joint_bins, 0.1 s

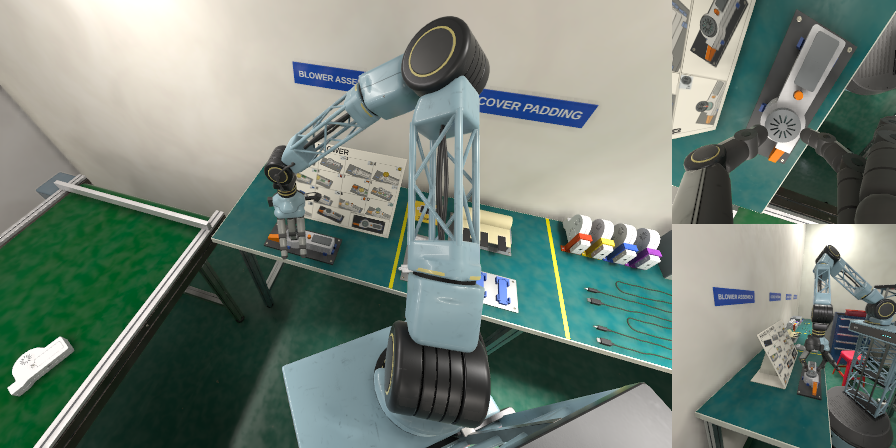R joints 29 52 52 114 120 -47 73, 650 108 913, 0 0 -100, -97 24 0, 43, tips 0 -34 176, 30 122 159, 0 32 178, -30 122 160. Torso joints 568. Camera 11 179 1713, 59 -21 -78, -33 -94 0

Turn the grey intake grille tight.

132 132 133 128 123 124 97 73 128 128 128 128 128 128 128 128 128 128 128 128 128
